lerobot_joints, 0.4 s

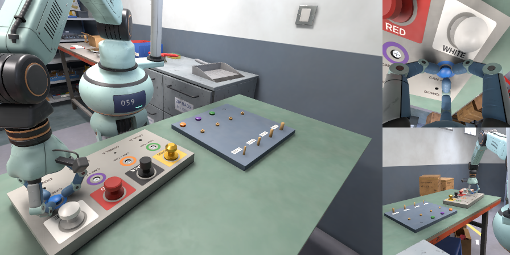R joints 32 55 68 5 50 47, 516 -345 33, 1 -1 -100, 13 -99 1, 26, tips 0 -22 132, 18 10 132, -18 10 132. Torso joints 282. Base. Camera 922 -316 383, -70 53 -47, 59 81 4
{"j1.pos": 32.5, "j2.pos": 55.0, "j3.pos": 68.0, "j4.pos": 5.1, "j5.pos": 50.4, "j6.pos": 46.9, "grip.pos": 18, "thumb_x.pos": 0.0, "thumb_y.pos": -22.0, "thumb_z.pos": 131.6, "index_x.pos": 17.9, "index_y.pos": 10.0, "index_z.pos": 131.9, "middle_x.pos": -17.5, "middle_y.pos": 10.0, "middle_z.pos": 131.8, "t1.pos": 282.0, "forward.pos": 0.0, "left.pos": 0.0, "turn_left.pos": 0.0}

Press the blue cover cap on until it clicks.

{"j1.pos": 32.4, "j2.pos": 54.3, "j3.pos": 68.4, "j4.pos": 5.0, "j5.pos": 50.7, "j6.pos": 47.0, "grip.pos": 20, "thumb_x.pos": 0.0, "thumb_y.pos": -20.3, "thumb_z.pos": 132.5, "index_x.pos": 17.9, "index_y.pos": 10.6, "index_z.pos": 132.4, "middle_x.pos": -17.9, "middle_y.pos": 10.5, "middle_z.pos": 132.6, "t1.pos": 282.0, "forward.pos": 0.0, "left.pos": 0.0, "turn_left.pos": 0.0}
